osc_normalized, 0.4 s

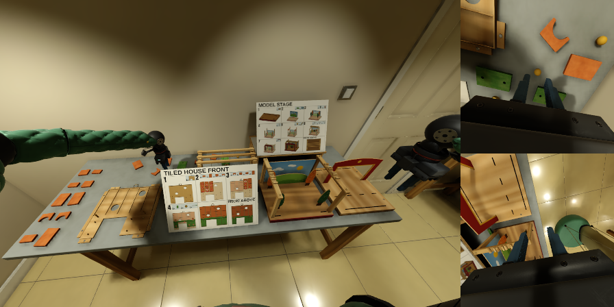R 435 -621 292, 0 0 -100, -100 0 0, 40. L 846 323 41, 0 0 -100, 100 0 0, 30. Base. Camera 145 -10 721, 75 -7 -65, -9 -100 0

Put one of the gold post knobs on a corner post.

[-0.002, -0.001, 0.000, 0.000, 0.000, 0.000, 0.27, 0.002, -0.003, -0.190, 0.000, 0.000, 0.000, 0.45, 0.000, 0.000, 0.000]
